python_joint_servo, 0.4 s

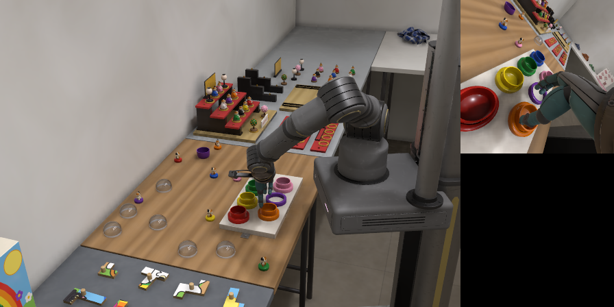R joints -66 54 -57 131 20 39 104, 326 -59 67, 0 0 -100, -32 -95 0, 60, tips 13 3 105, 18 76 106, 3 76 105. Torso joints 552. Base. Camera 455 1305 936, -2 -89 -46, -100 4 -3
arm.servo_j([-1.146, 0.945, -1.000, 2.284, 0.358, 0.676, 1.813])
arm.gripper.move(0.060)
arm.move_thumb(0.013, 0.003, 0.105)
arm.move_index(0.018, 0.076, 0.106)
arm.move_middle(0.003, 0.076, 0.105)
torso.move(0.552)
base.move(0.000, 0.000, 0.000)

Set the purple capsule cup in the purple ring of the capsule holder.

arm.servo_j([-0.752, 0.967, -0.984, 2.150, 0.270, 0.477, 1.501])
arm.gripper.move(0.066)
arm.move_thumb(0.013, 0.000, 0.105)
arm.move_index(0.018, 0.079, 0.105)
arm.move_middle(0.003, 0.079, 0.105)
